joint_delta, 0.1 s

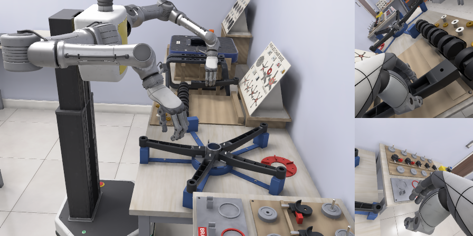R joints 107 137 -108 124 -110 65 -128, 362 -579 1093, 0 0 -100, 77 -64 1, 39, tips 14 23 134, 25 78 135, 7 79 136, -11 79 131. L joints 55 79 -72 100 124 -54 -75, 541 379 884, 1 1 -100, 0 100 1, 28, tips 15 -29 134, 24 -73 135, 6 -73 135, -12 -73 131. Torso joints 759. Base. Camera 380 -1512 1620, 0 89 -46, 100 2 4

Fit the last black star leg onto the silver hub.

R500499498500499498501501t500500500i500500500m500499500 L542531503540508491558485t504462484i498522492m500512496r500505499 T501 B500500500
